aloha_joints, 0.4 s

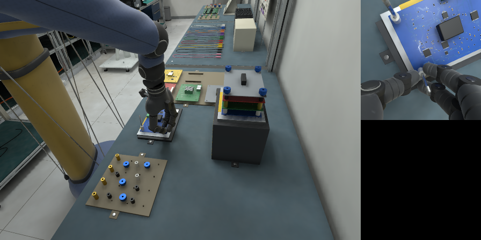R joints 70 71 -107 114 -53 -15 81, 531 -442 41, 3 12 -99, 70 70 11, 0, tips 0 -13 176, 15 12 178, -15 5 176. Torso joints 902. Base. Camera 570 -1029 538, 3 78 -62, 99 -10 -7
[1.227, 1.237, -1.875, 1.982, -0.920, -0.269, 1.415, 0.00, 0.000, -0.013, 0.176, 0.015, 0.012, 0.178, -0.015, 0.005, 0.176, 0.902, 0.000, 0.000, 0.000]

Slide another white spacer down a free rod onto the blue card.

[1.226, 1.238, -1.875, 1.981, -0.917, -0.271, 1.414, 0.06, 0.000, -0.018, 0.176, 0.015, 0.016, 0.179, -0.015, 0.011, 0.176, 0.902, 0.000, 0.000, 0.000]
